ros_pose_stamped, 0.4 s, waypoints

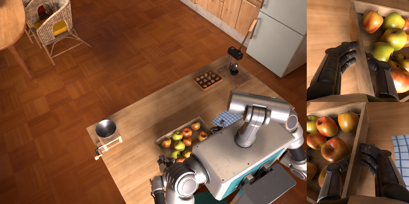R 356 -185 59, 68 34 -65, 26 -94 -22, 4, tips 0 -10 144, 23 12 147, 0 12 147, -23 12 147. L 352 170 60, 70 -31 -64, -22 -95 22, 4, tips 0 12 144, 23 -10 146, 0 -10 146, -23 -10 146. Base. Camera -172 465 1452, 55 -26 -80, -49 -87 -6
right_pose: {position: {x: 0.3558, y: -0.1853, z: 0.0592}, orientation: {x: -0.904, y: -0.075, z: -0.390, w: 0.156}}
right_gripper: {position: 0.0039}
right_thumb: {thumb_x: 0.0000, thumb_y: -0.0096, thumb_z: 0.1443}
right_index: {index_x: 0.0230, index_y: 0.0121, index_z: 0.1469}
right_middle: {middle_x: 0.0000, middle_y: 0.0120, middle_z: 0.1469}
right_ring: {ring_x: -0.0230, ring_y: 0.0118, ring_z: 0.1469}
left_pose: {position: {x: 0.3517, y: 0.1698, z: 0.0597}, orientation: {x: 0.905, y: -0.059, z: 0.396, w: 0.148}}
left_gripper: {position: 0.0038}
left_thumb: {thumb_x: 0.0000, thumb_y: 0.0116, thumb_z: 0.1437}
left_index: {index_x: 0.0230, index_y: -0.0099, index_z: 0.1464}
left_middle: {middle_x: 0.0000, middle_y: -0.0099, middle_z: 0.1462}
left_ring: {ring_x: -0.0230, ring_y: -0.0100, ring_z: 0.1461}
base: {forward: 0.0000, left: 0.0000, turn_left: 0.000}

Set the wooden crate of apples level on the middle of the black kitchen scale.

right_pose: {position: {x: 0.3558, y: -0.1882, z: 0.0603}, orientation: {x: -0.903, y: -0.077, z: -0.390, w: 0.163}}
right_gripper: {position: 0.0000}
right_thumb: {thumb_x: 0.0000, thumb_y: -0.0030, thumb_z: 0.1414}
right_index: {index_x: 0.0230, index_y: 0.0077, index_z: 0.1458}
right_middle: {middle_x: 0.0000, middle_y: 0.0076, middle_z: 0.1458}
right_ring: {ring_x: -0.0230, ring_y: 0.0074, ring_z: 0.1458}
left_pose: {position: {x: 0.3514, y: 0.1732, z: 0.0600}, orientation: {x: 0.904, y: -0.061, z: 0.394, w: 0.155}}
left_gripper: {position: 0.0000}
left_thumb: {thumb_x: 0.0000, thumb_y: 0.0061, thumb_z: 0.1408}
left_index: {index_x: 0.0230, index_y: -0.0054, index_z: 0.1453}
left_middle: {middle_x: 0.0000, middle_y: -0.0055, middle_z: 0.1451}
left_ring: {ring_x: -0.0230, ring_y: -0.0056, ring_z: 0.1450}
base: {forward: 0.0000, left: 0.0003, turn_left: 0.000}
